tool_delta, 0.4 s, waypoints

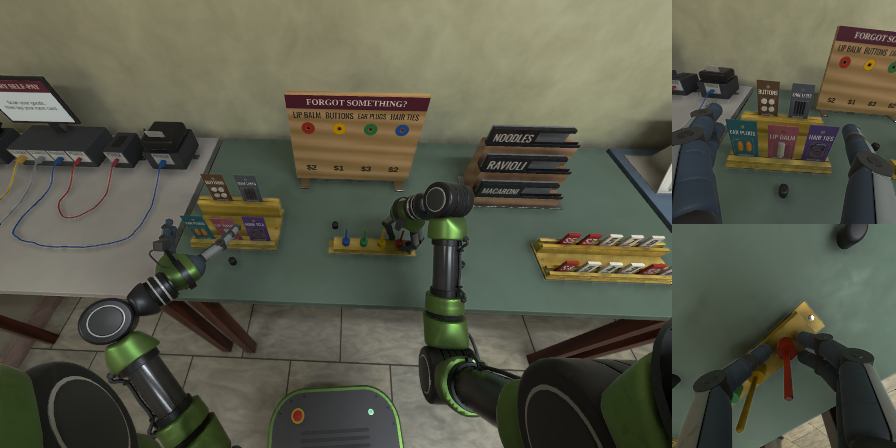R 177 661 425, 1 100 0, 76 0 -65, 28, tips 0 -23 145, 12 22 147, -12 22 147. L -303 521 366, 4 17 98, 100 0 -4, 126, tips 0 75 145, 12 -74 147, -12 -74 147. Base. Head -3 54. Camera 703, 0 81 59, 100 0 0

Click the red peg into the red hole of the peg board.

R499501499501499500494t500504500i500495500m500495500 L500500500 B500500500
